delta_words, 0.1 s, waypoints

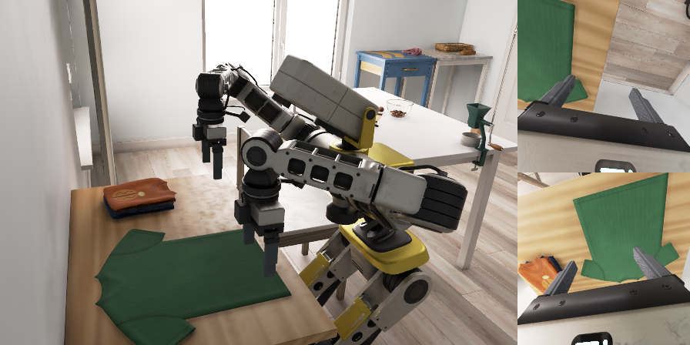R -107 449 1044, 0 100 0, 35 0 -94, 102. L 15 474 693, 0 100 0, 35 0 -94, 99. Base. Camera 710, 1 41 91, 100 -3 0

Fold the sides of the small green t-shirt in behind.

R right 10 down 10 near 10 close 15 L left 10 down 5 close 12 B500500500
